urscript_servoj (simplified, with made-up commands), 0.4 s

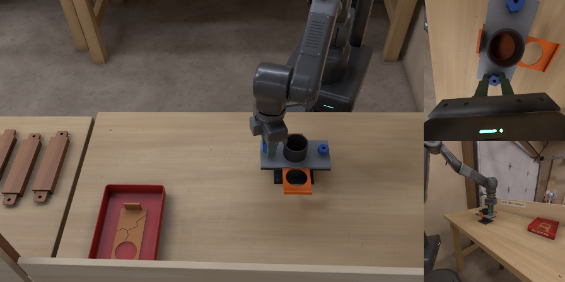R joints -6 32 83 0 66 55, 554 -8 85, 0 1 -100, 76 65 0, 25. Torso joints 331. Base. Camera 1215 212 972, -55 -31 -78, -43 90 -6
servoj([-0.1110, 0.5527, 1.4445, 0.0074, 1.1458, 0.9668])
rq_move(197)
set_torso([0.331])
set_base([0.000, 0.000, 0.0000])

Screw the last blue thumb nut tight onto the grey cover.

servoj([-0.1120, 0.5579, 1.4364, -0.0002, 1.1498, 1.9524])
rq_move(255)
set_base([0.000, 0.000, -0.0001])
